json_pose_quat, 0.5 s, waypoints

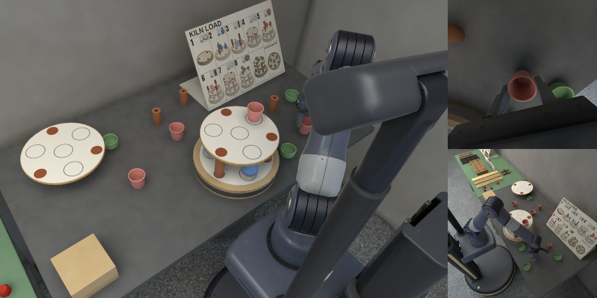R 369 -365 50, 0 0 -100, -53 -85 0, 51. Base. Camera -151 501 974, 48 -44 -75, -61 -79 7
{"arm": {"position": [0.369, -0.365, 0.050], "rotation": [0.000, -0.962, 0.274, 0.000], "gripper": 0.051}, "base": [0.000, 0.000, 0.000]}

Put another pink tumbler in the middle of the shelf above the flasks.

{"arm": {"position": [0.372, -0.335, 0.146], "gripper": 0.045}}
